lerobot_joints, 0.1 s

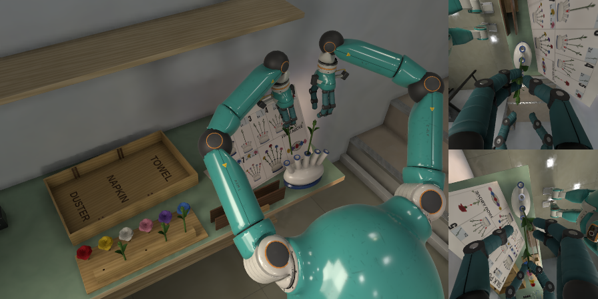R joints 157 63 -103 79 -48 102 49, 501 -161 331, -8 5 -100, -100 3 8, 32, tips 0 -25 146, 12 24 146, -12 24 147. L joints 139 40 -67 71 -64 100 67, 500 -38 321, -2 -23 -97, 100 -4 -1, 0, tips 0 7 145, 12 -11 147, -12 -10 147. Torso joints 375. Base. Camera -343 519 1159, 66 -26 -70, -38 -93 -1
{"right_j1.pos": 157.3, "right_j2.pos": 62.6, "right_j3.pos": -102.9, "right_j4.pos": 78.6, "right_j5.pos": -47.9, "right_j6.pos": 102.1, "right_j7.pos": 49.0, "right_grip.pos": 25, "right_thumb_x.pos": 0.0, "right_thumb_y.pos": -25.1, "right_thumb_z.pos": 145.6, "right_index_x.pos": 11.5, "right_index_y.pos": 24.0, "right_index_z.pos": 146.4, "right_middle_x.pos": -11.5, "right_middle_y.pos": 23.8, "right_middle_z.pos": 146.8, "left_j1.pos": 139.4, "left_j2.pos": 40.2, "left_j3.pos": -67.2, "left_j4.pos": 70.9, "left_j5.pos": -63.6, "left_j6.pos": 99.9, "left_j7.pos": 67.3, "left_grip.pos": 0, "left_thumb_x.pos": 0.0, "left_thumb_y.pos": 6.6, "left_thumb_z.pos": 144.9, "left_index_x.pos": 11.5, "left_index_y.pos": -10.8, "left_index_z.pos": 146.8, "left_middle_x.pos": -11.5, "left_middle_y.pos": -9.6, "left_middle_z.pos": 146.7, "t1.pos": 375.0, "forward.pos": 0.0, "left.pos": 0.0, "turn_left.pos": 0.0}

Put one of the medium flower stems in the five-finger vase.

{"right_j1.pos": 159.0, "right_j2.pos": 65.9, "right_j3.pos": -102.8, "right_j4.pos": 80.0, "right_j5.pos": -51.6, "right_j6.pos": 104.0, "right_j7.pos": 46.4, "right_grip.pos": 26, "right_thumb_x.pos": 0.0, "right_thumb_y.pos": -25.6, "right_thumb_z.pos": 145.6, "right_index_x.pos": 11.5, "right_index_y.pos": 24.2, "right_index_z.pos": 146.3, "right_middle_x.pos": -11.5, "right_middle_y.pos": 24.0, "right_middle_z.pos": 146.8, "left_j1.pos": 138.9, "left_j2.pos": 38.6, "left_j3.pos": -67.6, "left_j4.pos": 71.8, "left_j5.pos": -65.0, "left_j6.pos": 97.3, "left_j7.pos": 69.1, "left_grip.pos": 0, "left_thumb_x.pos": 0.0, "left_thumb_y.pos": 1.3, "left_thumb_z.pos": 142.4, "left_index_x.pos": 11.5, "left_index_y.pos": -4.2, "left_index_z.pos": 144.1, "left_middle_x.pos": -11.5, "left_middle_y.pos": -4.7, "left_middle_z.pos": 144.9, "t1.pos": 374.9, "forward.pos": 0.0, "left.pos": 0.1, "turn_left.pos": 0.0}
